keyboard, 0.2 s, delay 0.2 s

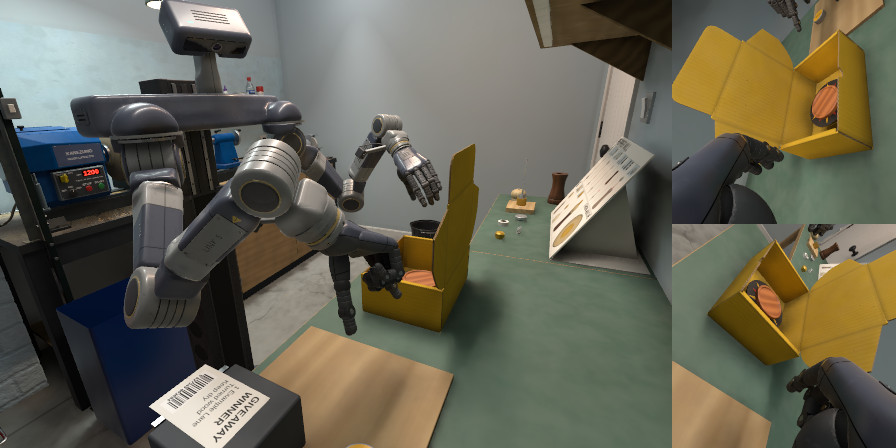R 40 266 416, 26 94 -23, 67 -1 74, 64, tips 15 -7 124, 15 100 125, 6 43 74, -10 40 66, -21 39 59. L 207 235 867, 35 93 -11, -6 14 99, 96, tips 15 12 123, 21 -106 124, 4 -106 125, -13 -107 122, -28 -104 102. Base. Camera 388, -2 32 95, 100 6 0

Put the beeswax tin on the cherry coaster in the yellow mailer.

R> a10 f13 s44 e2
